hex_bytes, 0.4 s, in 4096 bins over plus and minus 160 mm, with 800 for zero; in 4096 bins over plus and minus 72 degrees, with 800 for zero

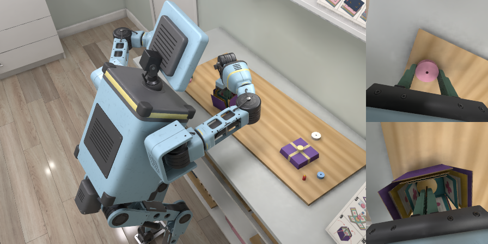R 113 1194 1378, 0 100 1, 72 0 69, 4. L -85 1236 1595, 1 100 1, 73 -2 68, 51. Base. Camera 1267, -6 70 71, 100 8 0

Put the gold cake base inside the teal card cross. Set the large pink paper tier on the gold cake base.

8047EE802800800800D3B8008008008008008008E1800800800
